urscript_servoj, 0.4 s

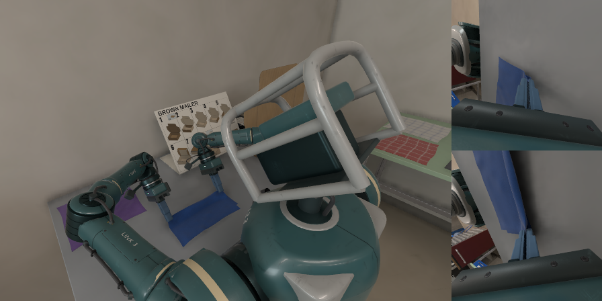R joints 92 24 -97 70 -60 106 -40, 446 -126 27, -56 4 -83, 83 -1 -56, 3. L joints 99 17 -112 66 -48 100 -45, 453 99 28, -56 -4 -83, 83 0 -56, 2. Torso joints 266. Base. Camera -99 308 624, 65 -56 -52, -66 -75 -2
servoj([1.5994, 0.4143, -1.6960, 1.2264, -1.0411, 1.8542, -0.6972]) # right
rq_move(249) # right
servoj([1.7359, 0.2959, -1.9517, 1.1506, -0.8396, 1.7400, -0.7864]) # left
rq_move(249) # left
set_torso([0.266])
set_base([0.000, 0.000, 0.0000])

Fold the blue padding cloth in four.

servoj([1.5866, 0.3934, -1.7000, 1.1741, -1.0427, 1.8702, -0.7262]) # right
rq_move(248) # right
servoj([1.7149, 0.2637, -1.9549, 1.0797, -0.8394, 1.7744, -0.8195]) # left
rq_move(248) # left
